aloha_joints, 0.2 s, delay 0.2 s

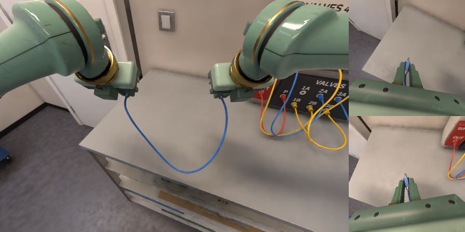R joints 119 41 -89 128 106 -105 116, 497 -125 1050, 57 5 -82, 9 -100 0, 13. L joints 97 37 -65 127 112 -130 122, 500 126 1054, 58 -6 -82, -10 -99 0, 13. Torso joints 251. Base. Head 0 46. Camera 184 0 1287, 69 0 -72, 0 -100 0
[1.700, 0.644, -1.143, 2.217, 1.947, -2.266, 2.121, 0.12, 2.073, 0.708, -1.561, 2.226, 1.849, -1.826, 2.019, 0.12, 0.251, 0.000, 0.000, 0.000, 0.000, 0.803]

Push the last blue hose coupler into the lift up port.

[1.706, 0.635, -1.149, 2.212, 1.950, -2.270, 2.128, 0.00, 2.070, 0.718, -1.558, 2.230, 1.846, -1.823, 2.012, 0.00, 0.251, 0.000, -0.005, -0.008, 0.000, 0.801]
